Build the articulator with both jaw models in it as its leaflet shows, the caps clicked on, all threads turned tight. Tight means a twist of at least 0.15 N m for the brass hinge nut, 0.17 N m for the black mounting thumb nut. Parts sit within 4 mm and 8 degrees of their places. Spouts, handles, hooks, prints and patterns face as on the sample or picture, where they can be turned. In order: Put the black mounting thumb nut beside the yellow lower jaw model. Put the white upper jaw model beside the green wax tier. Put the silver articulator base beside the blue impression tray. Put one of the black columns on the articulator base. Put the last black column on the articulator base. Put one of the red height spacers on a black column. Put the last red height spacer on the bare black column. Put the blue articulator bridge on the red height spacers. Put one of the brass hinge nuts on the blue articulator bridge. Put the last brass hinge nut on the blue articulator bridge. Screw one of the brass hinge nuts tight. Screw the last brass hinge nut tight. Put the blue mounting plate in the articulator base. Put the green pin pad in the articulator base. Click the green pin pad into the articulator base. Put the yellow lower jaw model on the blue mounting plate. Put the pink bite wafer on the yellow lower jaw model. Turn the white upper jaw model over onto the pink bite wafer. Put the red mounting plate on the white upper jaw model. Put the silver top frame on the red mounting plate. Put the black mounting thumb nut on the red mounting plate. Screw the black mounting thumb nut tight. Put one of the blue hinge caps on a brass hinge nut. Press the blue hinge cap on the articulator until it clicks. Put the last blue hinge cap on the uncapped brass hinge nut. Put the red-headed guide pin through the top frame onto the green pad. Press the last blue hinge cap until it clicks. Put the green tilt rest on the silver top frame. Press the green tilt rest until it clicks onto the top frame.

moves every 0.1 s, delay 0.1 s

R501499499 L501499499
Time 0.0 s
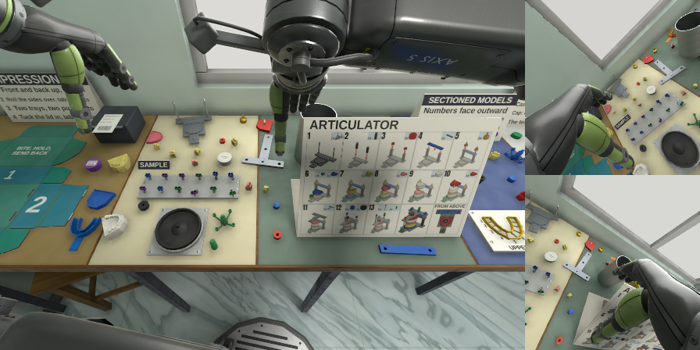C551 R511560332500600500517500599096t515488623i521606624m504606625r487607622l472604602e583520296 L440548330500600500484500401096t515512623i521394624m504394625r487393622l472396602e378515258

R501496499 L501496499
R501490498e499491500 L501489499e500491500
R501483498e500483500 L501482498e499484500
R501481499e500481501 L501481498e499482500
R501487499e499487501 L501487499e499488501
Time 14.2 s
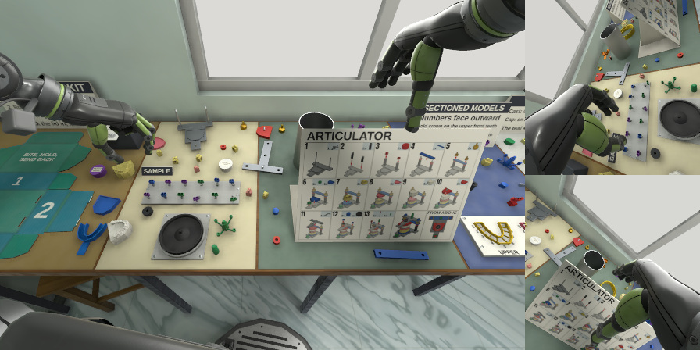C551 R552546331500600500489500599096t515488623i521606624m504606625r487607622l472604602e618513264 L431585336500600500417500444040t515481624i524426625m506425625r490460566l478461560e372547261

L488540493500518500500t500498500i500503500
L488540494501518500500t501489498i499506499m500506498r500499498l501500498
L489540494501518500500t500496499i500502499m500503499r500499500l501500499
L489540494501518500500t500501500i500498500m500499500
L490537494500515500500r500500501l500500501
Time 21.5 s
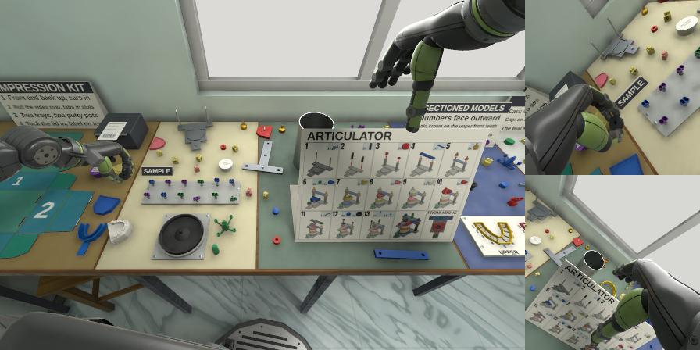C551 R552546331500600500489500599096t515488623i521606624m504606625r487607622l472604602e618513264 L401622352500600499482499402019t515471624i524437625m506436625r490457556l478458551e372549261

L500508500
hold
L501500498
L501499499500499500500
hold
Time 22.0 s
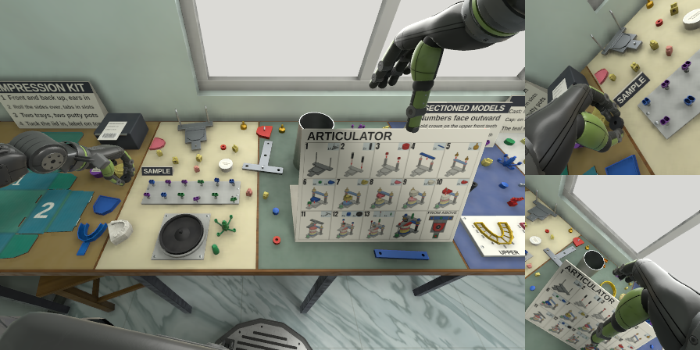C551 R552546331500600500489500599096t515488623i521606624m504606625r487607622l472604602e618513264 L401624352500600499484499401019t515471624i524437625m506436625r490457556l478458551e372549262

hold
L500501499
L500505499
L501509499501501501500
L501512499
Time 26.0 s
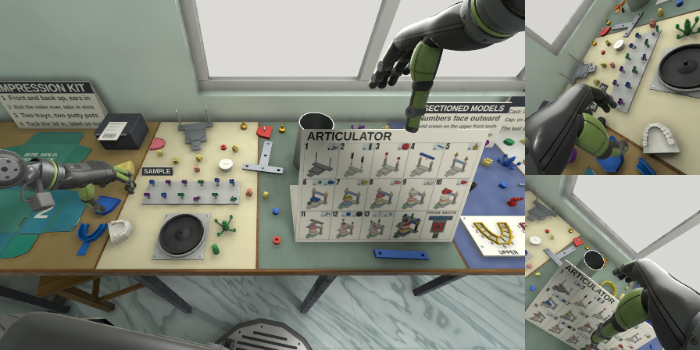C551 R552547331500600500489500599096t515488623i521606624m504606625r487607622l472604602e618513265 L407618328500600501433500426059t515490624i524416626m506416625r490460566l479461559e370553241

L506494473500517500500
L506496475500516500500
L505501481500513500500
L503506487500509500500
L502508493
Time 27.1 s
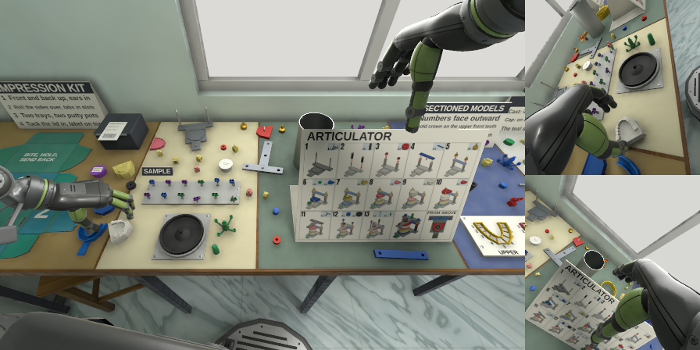C551 R552547331500600500489500599096t515488623i521606624m504606625r487607622l472604602e618513265 L409621317500600501415500447059t515490624i524416626m506416625r490460566l479461559e370554236

L499508499
L499514499499500501500
L499517499
L500516499
L501513499
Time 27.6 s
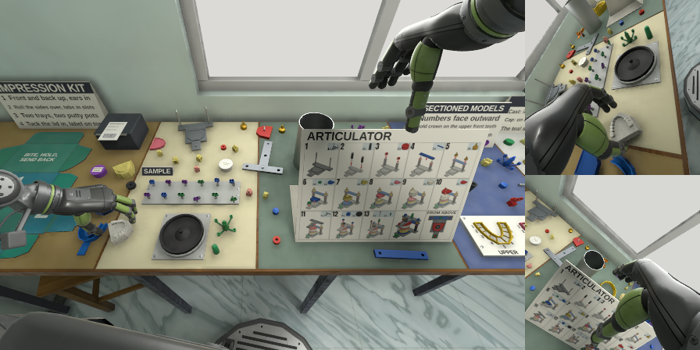C551 R552547331500600500489500599096t515488623i521606624m504606625r487607622l472604602e618513265 L408627316499600500415499447059t515490624i524416626m506416625r490460566l479461559e370554238

L501508499
L501503499
L501500499
hold
Lt500494500i500504500m500505500
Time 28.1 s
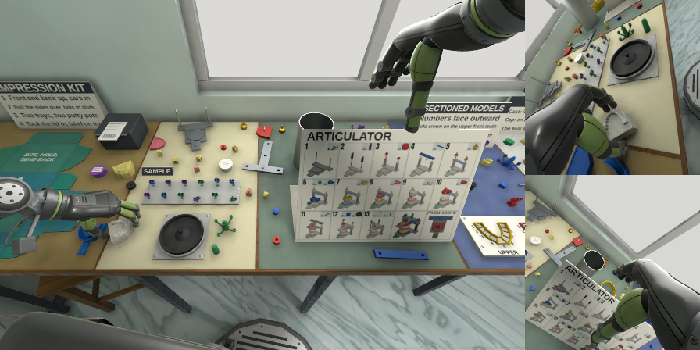C551 R552547331500600500489500599096t515488623i521606624m504606625r487607622l472604602e618513265 L408631316499600500415499447059t515490624i524416626m506416625r490460566l479461559e370553240

hold
Li500505500m500505500
Lt500496500i500505500m500505500
Lt500496500i500505500m500505500
Lt500496500i500506500m500505500
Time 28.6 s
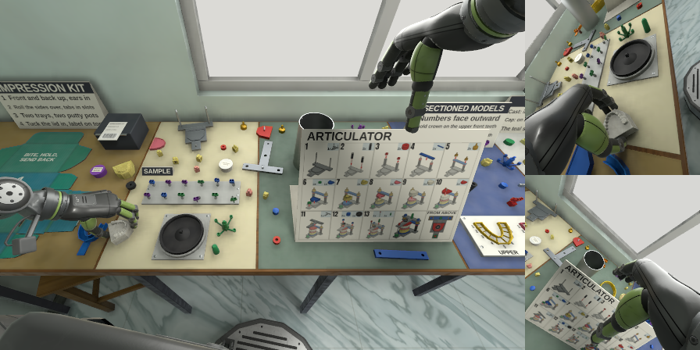C551 R552547331500600500489500599096t515488623i521606624m504606625r487607622l472604602e618513265 L408631316499600500415499447046t515484624i524423626m506423625r490460566l479461559e370553240

Lt500501500i500506500m500502500
Lt500498500i500502500
Lt501492499i499502499m500502499r500500499l500500499
Lt501486498i499503499m500505499r500500497l501500497
Li499505499
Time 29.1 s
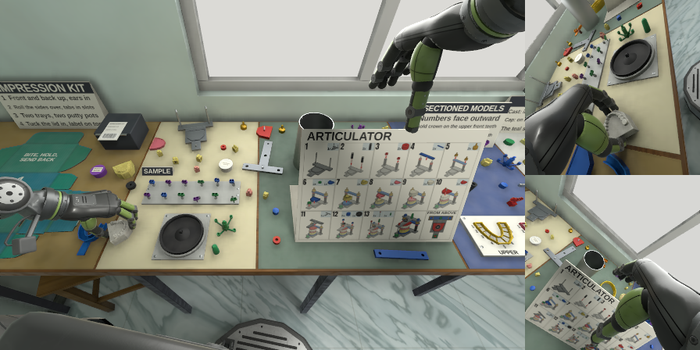C551 R552547331500600500489500599096t515488623i521606624m504606625r487607622l472604602e618513265 L408631316499600500415499447043t515483624i523425626m506425625r490460565l479461558e370553240

Lt501488498i500507499m500506499r500500497
Lm500507498r500500497l501500497
hold
Lr500500497
L501498499r500500497l500500498
L501493499
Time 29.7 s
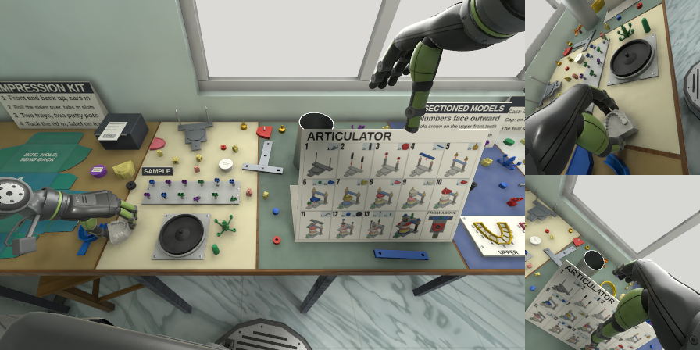C551 R552547331500600500489500599096t515488623i521606624m504606625r487607622l472604602e618513265 L408631316499600500415499447042t515483624i524426626m506426625r490460560l479461554e370553240

L501487499e501505494
L502478498m500506499r500499498l500499499e501504492
L506471498500501500500e501502493
L516471496500505500500
L529474496501509500500
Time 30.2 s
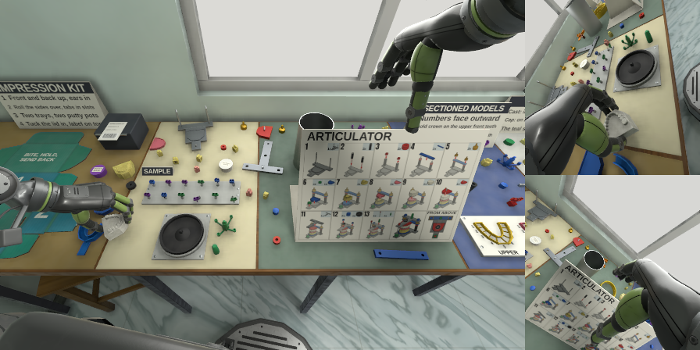C551 R552547331500600500489500599096t515488623i521606624m504606625r487607622l472604602e618514265 L410622316499600500415499448042t515483624i524426626m506426625r490459557l479460552e370555236

L541479494500513500500r499499499l500499499
L549483492500515500500
L553487492500516500500
L554490492500516500500r500498499l500499500
L554494492500516500500
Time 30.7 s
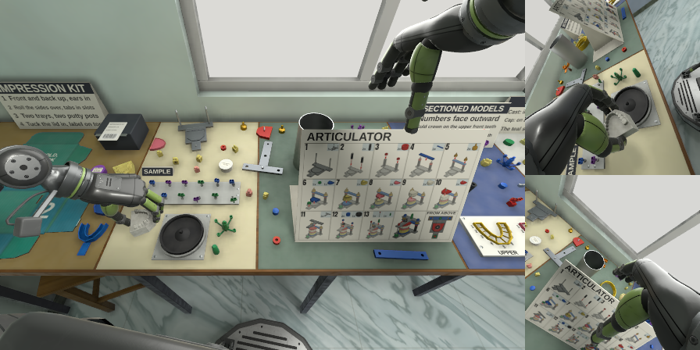C551 R552547331500600500489500599096t515488623i521606624m504606625r487607622l472604602e618513265 L435613314499600501404499472042t515483624i524426626m506426625r490458556l478459551e370552247

L554497492500516500500
L555498492500516499500
L555500491500517499500
L554503491501516500500e528490559
L553506491501516500500e535491559
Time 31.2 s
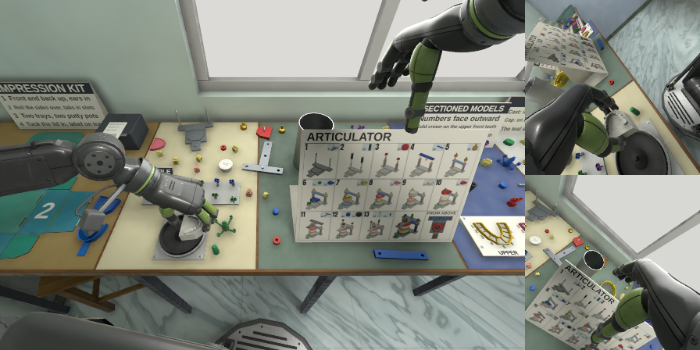C551 R552547331500600500489500599096t515488623i521606624m504606625r487607622l472604602e618513264 L465612310500600500400500503042t515483624i524426626m506426625r490457556l478458551e376547275

L552508493500516500500e541494557
L550511493500515499500e545499551
L540514494500512499500e538504538
L528517495500509499500
L515513497501505499500
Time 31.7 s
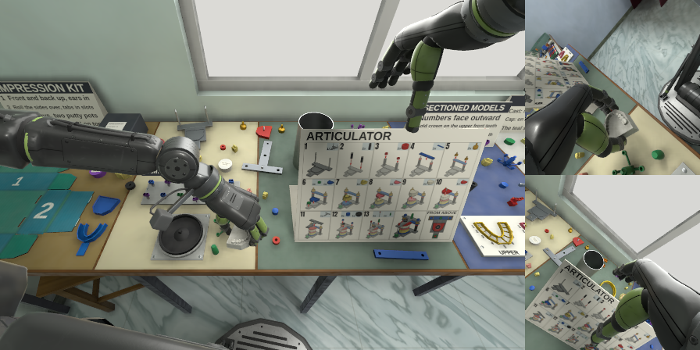C551 R552547330500600500489500599096t515488623i521606624m504606625r487607622l472604602e617513264 L491619307500600500405500530042t515483624i524426626m506425625r490457556l478458551e397544304

L504509498
L500505499
hold
hold
hold
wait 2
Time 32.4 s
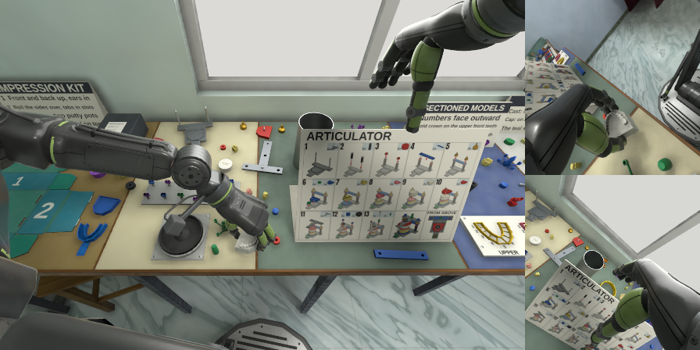C551 R552547330500600500489500599096t515488623i521606624m504606625r487607622l472604602e618513264 L494623307501600501405500532042t515483624i524426626m506426625r490457556l478458551e402547308

L498499499
hold
hold
hold
L500502499
L501505499
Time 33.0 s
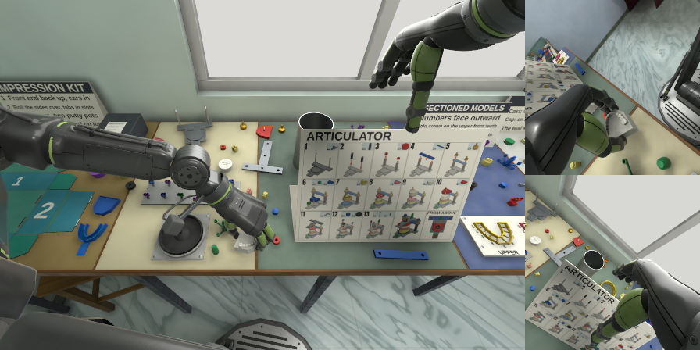C551 R552547330500600500489500599096t515488623i521606624m504606625r487607622l472604602e618513264 L493623307501600501405501532042t515483624i524426626m506426625r490457556l478458551e401548308

L501510499500501501500
L500513499
L500511499
L500507499
L500504500500500500500
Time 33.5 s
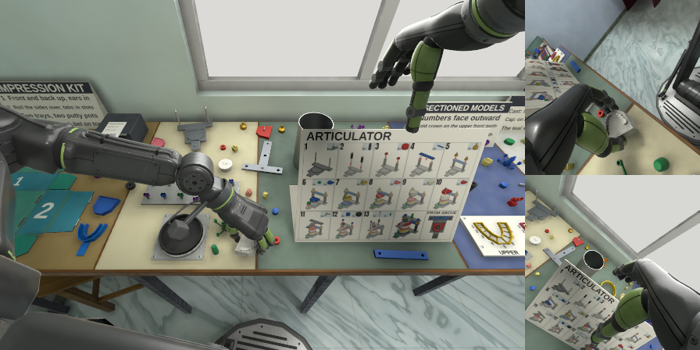C551 R552547330500600500489500599096t515488623i521606624m504606625r487607622l472604602e618513264 L493628307500600501406500533042t515483624i524426626m506425625r490457556l478458551e403550309

L500504499
L500504499
L500504499
L500502499
hold
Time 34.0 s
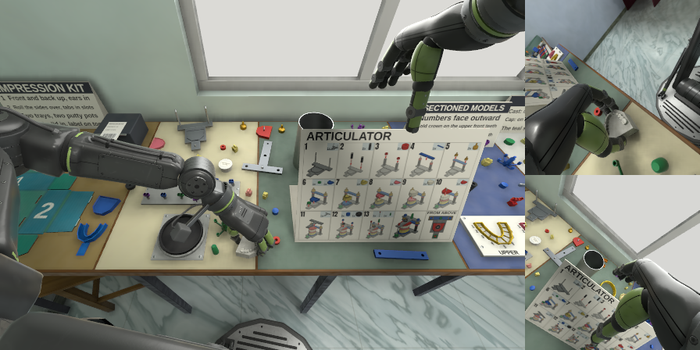C551 R552547330500600500489500599096t515488623i521606624m504606625r487607622l472604602e618513264 L493631307500600501406500533042t515483624i524426625m506426625r490457556l478458551e404552309

hold
L500500499t500494499i500503499m500503499
Lt501500500i500501500m500501500
Lt500502500i500498500m500498500
Lt500504500i500495500m500495500
Li500495500m500495500
Lt500502500i500496500m500496500r500501501l500500501
Lr500502503l501502503
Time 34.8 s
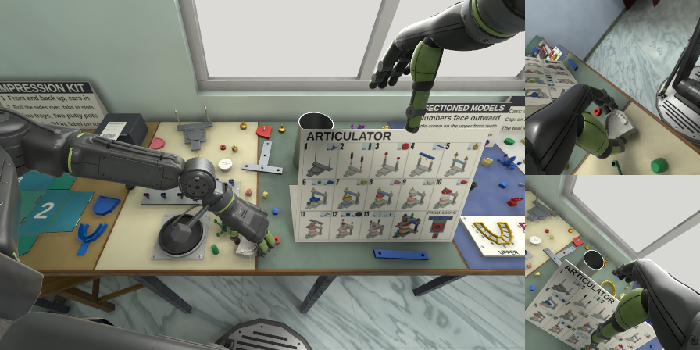C551 R552547330500600500489500599096t515488623i521606624m504606625r487607622l472604602e618513264 L493632307500600501406500533051t515487624i524421625m507421625r490457556l478458551e404552309

Lr500503505l501503504
L500496499t500499500r500502506l501503504
L500492499l500501505
L499485500
L498478501500499500500r500500502l500499503e496486498
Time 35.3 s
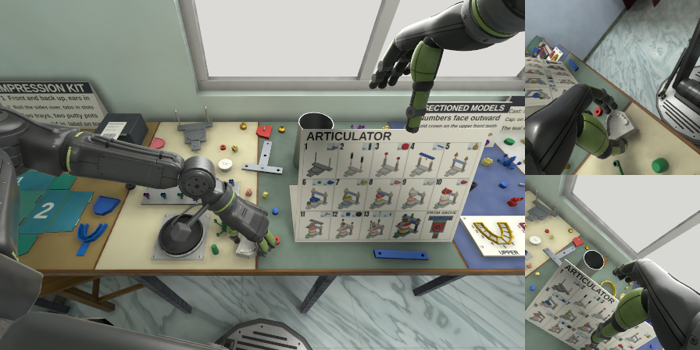C551 R552547330500600500489500599096t515488623i521606624m504606625r487607622l472604602e618513264 L493630307500600501406500533052t515487624i524420625m507420625r490460562l479462556e403551309

L492476507500497500500t500512500i499488500m500488500r500500502
L484478517500494500500t500517500i499483500m500483500r500500502
L477483526500491500500t500515500r500500502
L472487534500488500500
L469490538499487500500i500499500
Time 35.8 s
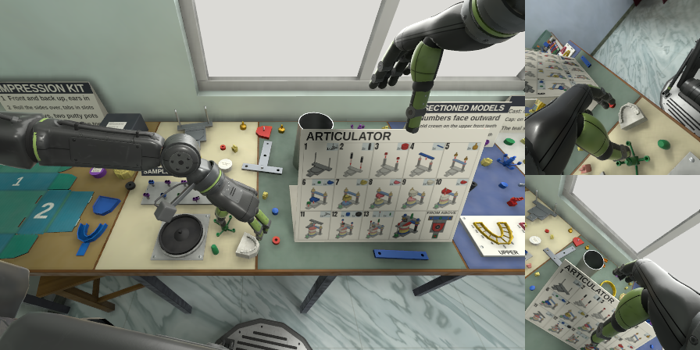C551 R552547330500600500489500599096t515488623i521606624m504606625r487607622l472604602e618513264 L487619315500600501403500525081t515501625i523405626m507405626r490460565l478461559e396546303

L467490539500487500500
L467491538500487501500e487497486
L468490538500487501500e490496489
L469490539500487501500e494498493
L468490539500487500500e496499495
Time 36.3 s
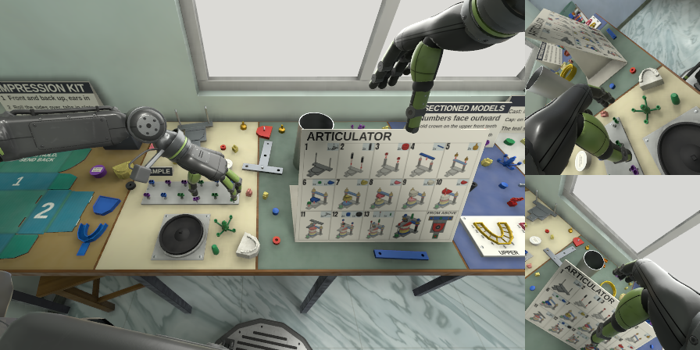C551 R552547330500600500489500599096t515488623i521606624m504606625r487607622l472604602e618513264 L469614336499600500400499500085t515503624i523404626m507403625r490460566l478461559e388546294

L468490538501487500500e497498496
L468490539501487501500e500499500
L468490539500487501500e502498502
L468490538500487500500e504498505
L468490538500487500500
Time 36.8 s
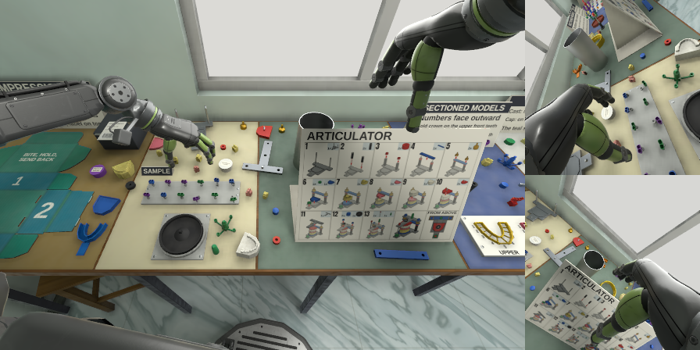C551 R552546330500600500489500599096t515488623i521606624m504606625r487607622l472604602e618513264 L450609357499600499403499475085t515503624i523404626m507403625r490460566l478461559e387544293

L469490538500487501500
L469490538501488501500
L470491537501488500500
L474495532500489500500
L481501523500492501500
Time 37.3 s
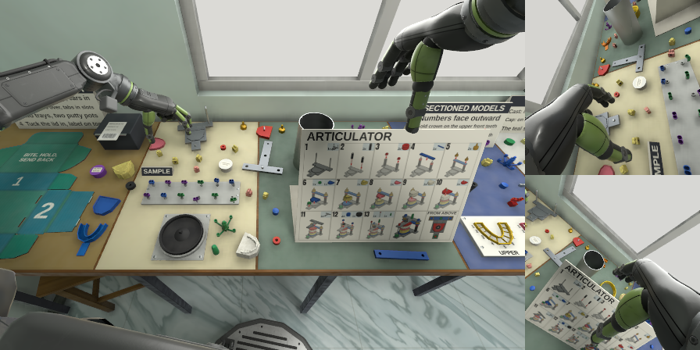C551 R552547330500600500489500599096t515488623i521606624m504606625r487607622l472604602e618513264 L430605380500600499413499451085t515503624i523404626m507403625r490460566l478461559e393545300

L489505513501495501500
L495507505
Re499500501 L499505500e503500503
hold
hold
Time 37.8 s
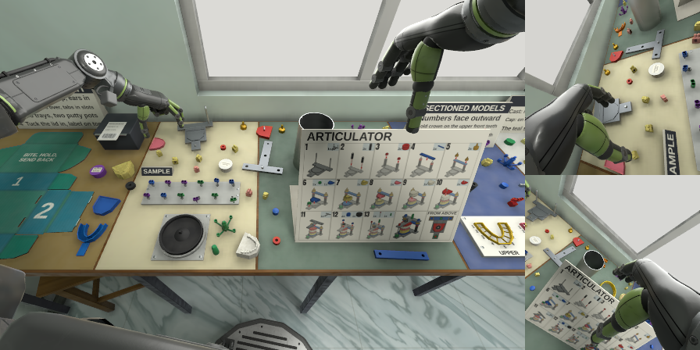C551 R552547330500600500489500599096t515488623i521606624m504606625r487607622l472604602e618513264 L426608385499600499416499446085t515503624i523404626m507403625r490460566l478461559e395546302

hold
L501499499
hold
hold
L502498498
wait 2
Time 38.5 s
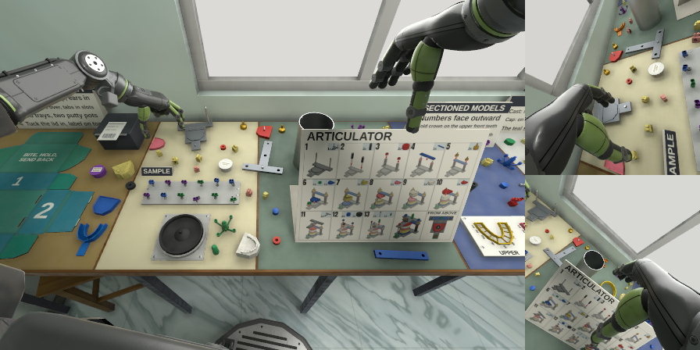C551 R552546330500600500489500599096t515488623i521606624m504606625r487607622l472604602e618513264 L426608385499600499416499446085t515503624i523404626m507403625r490460566l478461559e395546302

hold
B500503497
B499511489
L500499499 B498523477
B497534465
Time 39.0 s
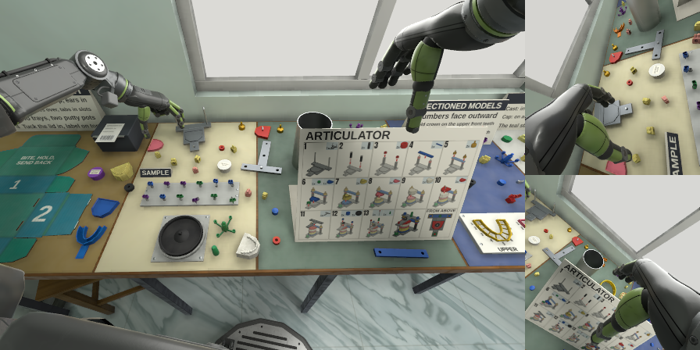C551 R552547330499600500489500599096t515488623i521606624m504606625r487607622l472604602e617513265 L425608385499600499416498446085t515503624i523404626m507403625r490460566l478461559e393546301

B497543456
B497550451
B497554447
B497554446
B497551447
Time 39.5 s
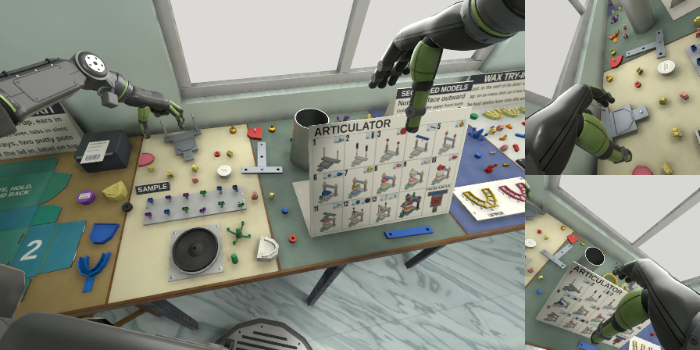C551 R552546330500600500489500599096t515488623i521606624m504606625r487607622l472604602e620513267 L426608385499600499416499446085t515503624i523404626m507403625r490460566l478461559e397546300

B497546453
B497539460
B498529470
B499518482
B500507493
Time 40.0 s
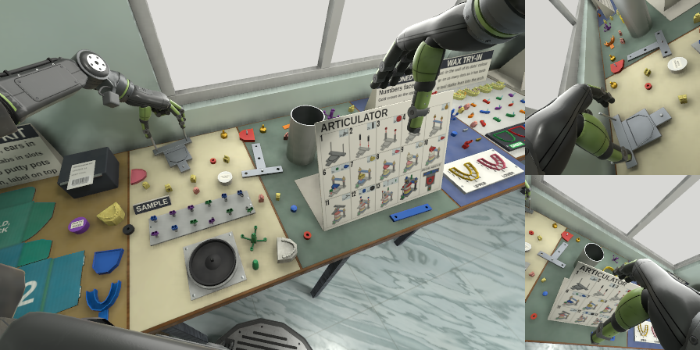C551 R553546330500600500489500599096t515488623i521606624m504606625r487607622l472604602e621513264 L427608385499600499416499446085t515503624i523404626m507403625r490460566l478461559e397546301

hold
hold
hold
hold
hold
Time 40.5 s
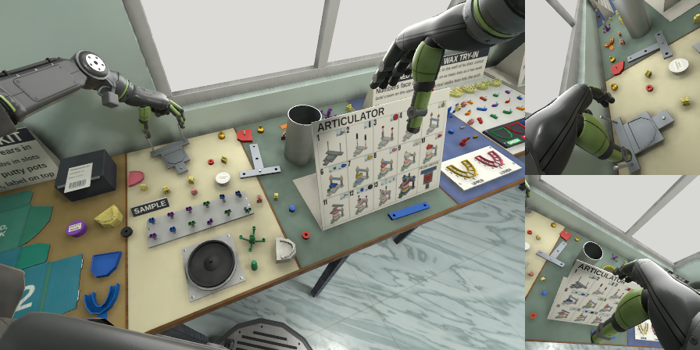C551 R552547330499600500489500599096t515488623i521606624m504606625r487607622l472604602e617513264 L426608385499600499416498446085t515503624i523404626m507403625r490460566l478461559e394546302

hold
hold
hold
hold
L501503498
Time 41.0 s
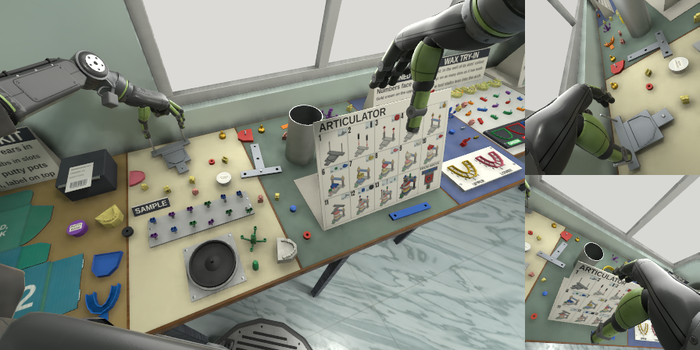C551 R552546330500600500489500599096t515488623i521606624m504606625r487607622l472604602e618513264 L426608385499600499416499446085t515503624i523404626m507403625r490460566l478461559e395546302

L501508497501499500500
L501514497
L501519497
L502521498
L502521499
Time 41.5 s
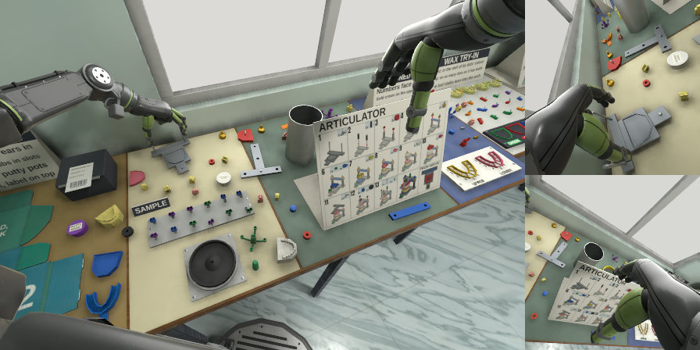C551 R552546330500600500489500599096t515488623i521606624m504606625r487607622l472604602e618513264 L426617384499600500417499445085t515503624i523404626m507403625r490460566l478461559e395550302

L501520499
L501520498
L500521499
L500520499
L501517499e506508503
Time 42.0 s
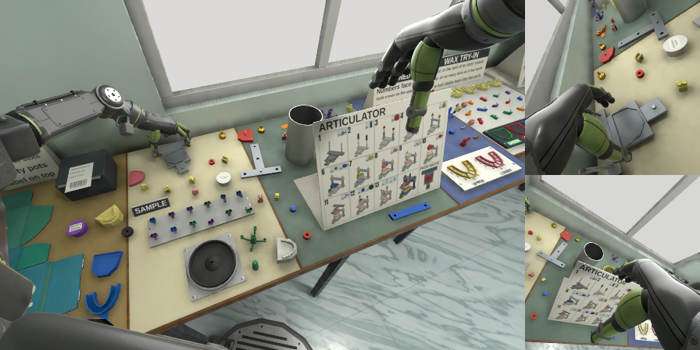C551 R552546330500600500489500599096t515488623i521606624m504606625r487607622l472604602e618513264 L426629384499600500417499445085t515503624i523404626m507403625r490460566l478461559e397557303

L501513499e505506502
L501507499e504504502
L501503499e503503501
L501501498e502501501
hold
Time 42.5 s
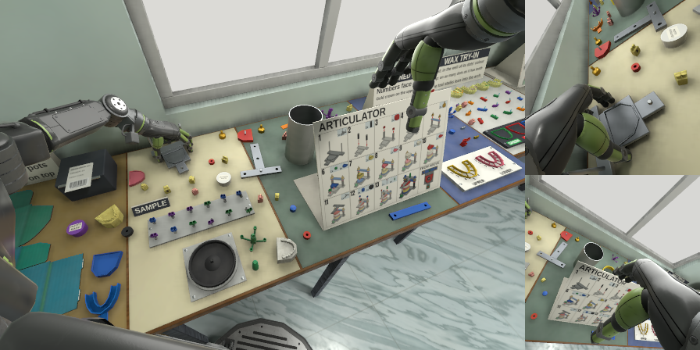C551 R552546330500600500489500599096t515488623i521606624m504606625r487607622l472604602e618513264 L426634384499600500416499445085t515503624i523404626m507403625r490460566l478461559e398558304

hold
hold
Lt500495500i500504500m500505500
hold
Li500504500m500505500
Lt500496500i500504500m500505500
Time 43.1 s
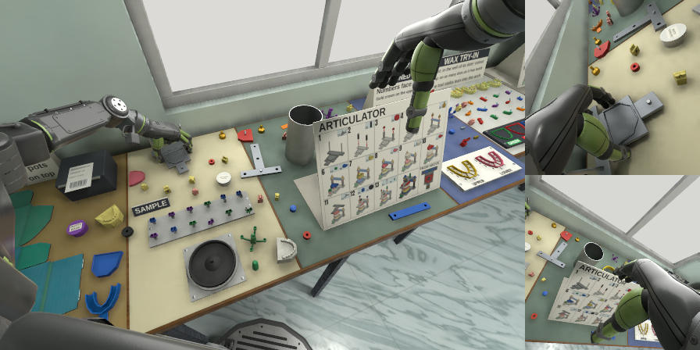C551 R552547330500600500489500599096t515488623i521606624m504606625r487607622l472604602e618513264 L426634384499600500416499445077t515499625i523407626m507407625r490460566l478461559e398558304

Lt500496500i500504500m500505500
Lt500501500i500504500m500505500
Lt500501500i500504500m500501500
Lt500498500i501500500
Lt500492500i500501500m500502500r500500499
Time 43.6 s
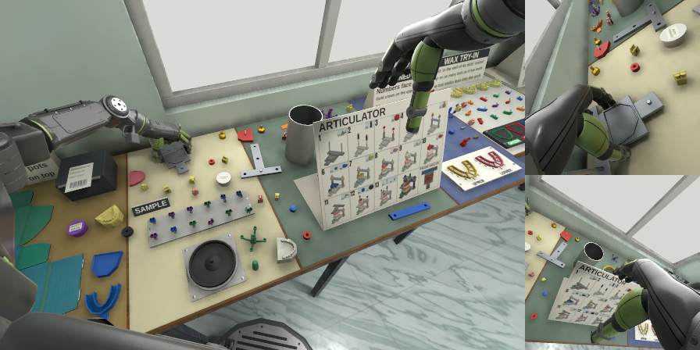C551 R552547330500600500489500599096t515488623i521606624m504606625r487607622l472604602e618513264 L426634384499600500417499445072t515498624i524411625m507411625r490460566l478461559e398558304

Lt500487500i500503500m500504499r500500497l501500497
Lt500487500i499505500m500506499
Lr500500497
Lt501487500i500507500m500507499r500500497l501499498
Li500506500l501499498
Lr500500497l500500498
Lr500500497l500500498
L501498499
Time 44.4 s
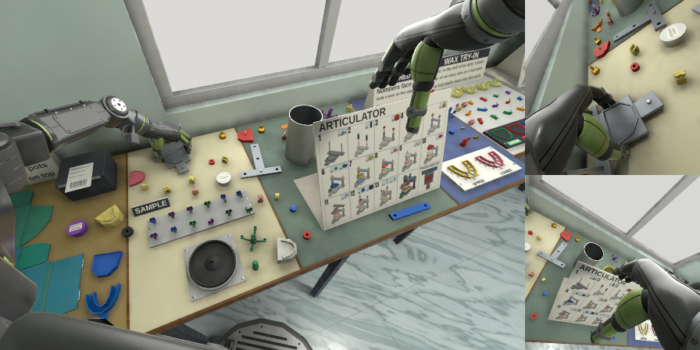C551 R552547330500600500489500599096t515488623i521606624m504606625r487607622l472604602e618513264 L426634384499600500417499445069t515496624i524412625m507412625r490460560l479460555e398558304

L501495499r500499497l500499498
L501490499
L501482498
L501473497r500499499l500499499
L505470490501502500500
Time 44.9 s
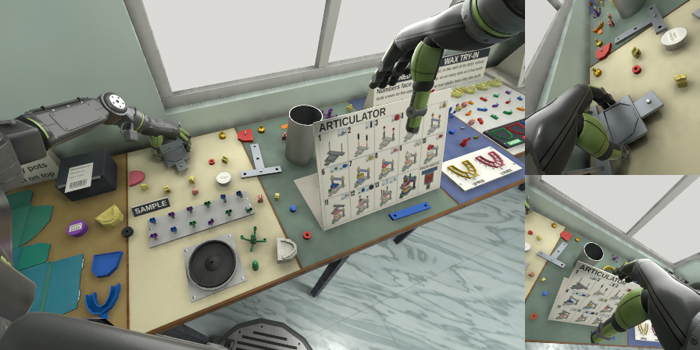C551 R552547330500600500489500599096t515488623i521606624m504606625r487607622l472604602e618513263 L427629384499600500416499445069t515496624i524412625m507412625r490459557l478459552e396555302

L513471480500506500500
L520476470500509500500r499499499l500500499e485483487
L527480461500512500500
L530483455500513500500
L531484455500513500500
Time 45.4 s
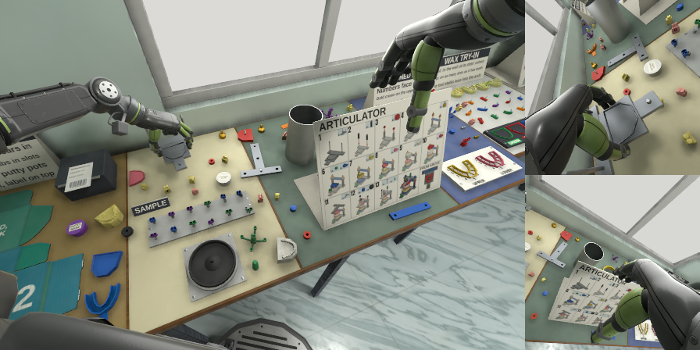C551 R552546330500600500489500599096t515488623i521606624m504606625r487607622l472604602e618513264 L435617372499600501410499456069t515496624i524412625m507412625r490458556l478458551e389548296

L531485455500514499500
L531484455499514499500
L530484455499513500500
L530485455500513500500e497494495
L526490461500512500500e499494498
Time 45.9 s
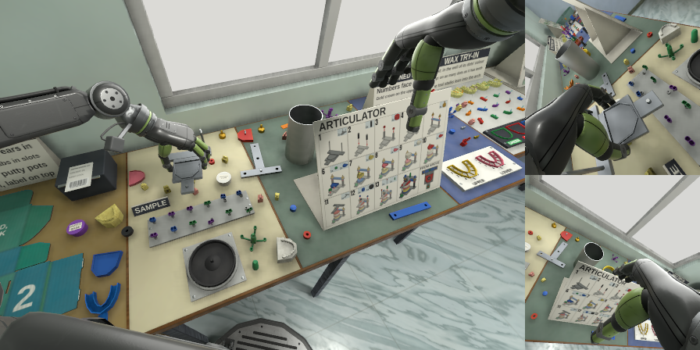C551 R552546330500600500489500599096t515488623i521606624m504606625r487607622l472604602e618513264 L452609349500600501402500480069t515496624i524412625m507412625r490458556l478458551e383545288

L520497470500509500500e501497501
L513504481499506499500
R500499499 L506506491
L502505497
L500502499
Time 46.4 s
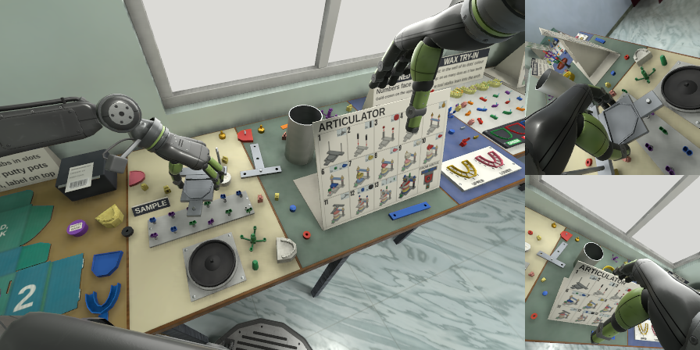C551 R552547330500600500489500599096t515488623i521606624m504606625r487607622l472604602e618513264 L462609335500600501400500495069t515496624i524412625m507412625r490458556l478458551e383545288

hold
hold
L501498499
B496499505
B485497517
